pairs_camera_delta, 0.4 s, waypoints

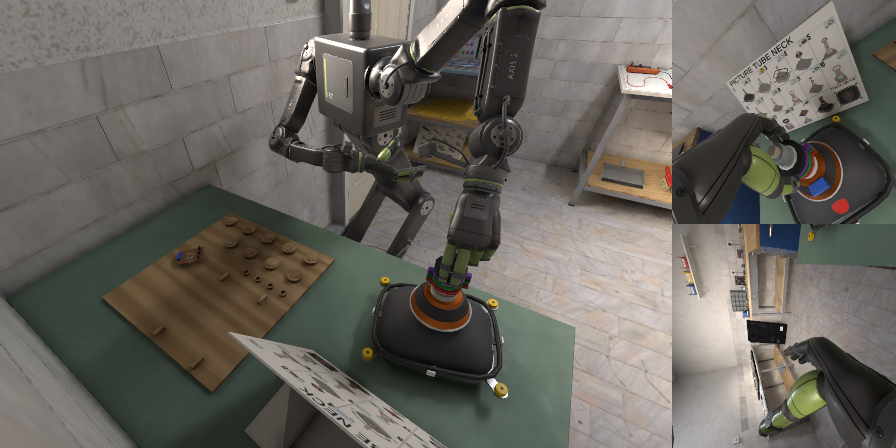R 215 -204 903, 84 -54 9, 54 83 -12, 96, tips 15 -12 123, 21 106 124, 4 106 125, -13 107 122, -28 104 102. L 208 73 564, 2 78 62, 38 -58 72, 53, tips 14 -14 125, 24 -82 126, 6 -82 126, -10 -43 56, -22 -42 51. Base. Camera 650, -3 -78 -62

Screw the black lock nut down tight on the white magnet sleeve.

R: position x=+0 y=+0 z=+0 rotation rx=-0.1 ry=-0.1 rz=+0.2 thumb thumb_x=+0 thumb_y=+0 thumb_z=+0 | L: position x=+1 y=+0 z=+0 rotation rx=+0.3 ry=-0.5 rz=-0.7 grip=+16 thumb thumb_x=+0 thumb_y=+8 thumb_z=+0 index index_x=-1 index_y=-8 index_z=+0 middle middle_x=+0 middle_y=-8 middle_z=+0 ring ring_x=+0 ring_y=+1 ring_z=+4 little little_x=+0 little_y=+1 little_z=+3 | base forward=+0 left=+0 turn_left=+0.0
